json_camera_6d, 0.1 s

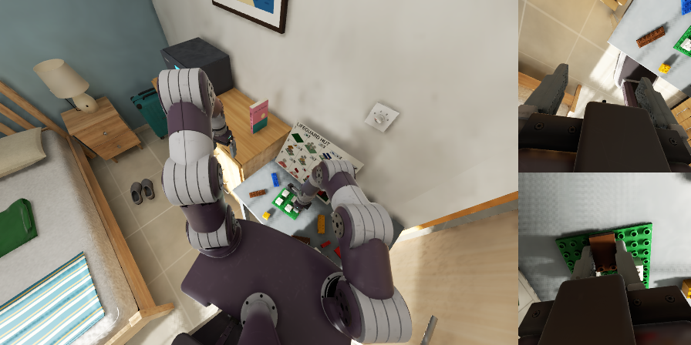R 216 194 955, -1 51 86, -63 66 -40, 31. L -160 -101 788, 0 53 85, 90 37 -23, 94. Base. Camera 938, 0 -53 -85
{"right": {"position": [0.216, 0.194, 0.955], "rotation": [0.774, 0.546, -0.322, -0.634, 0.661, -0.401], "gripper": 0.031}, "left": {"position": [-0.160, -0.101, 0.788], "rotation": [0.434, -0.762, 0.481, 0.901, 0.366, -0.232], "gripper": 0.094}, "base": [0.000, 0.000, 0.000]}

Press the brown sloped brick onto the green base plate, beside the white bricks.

{"right": {"position": [0.215, 0.199, 0.962], "rotation": [0.772, 0.549, -0.321, -0.636, 0.660, -0.401], "gripper": 0.021}, "left": {"position": [-0.160, -0.101, 0.788], "rotation": [0.434, -0.762, 0.481, 0.901, 0.367, -0.231], "gripper": 0.094}, "base": [0.000, 0.000, 0.001]}
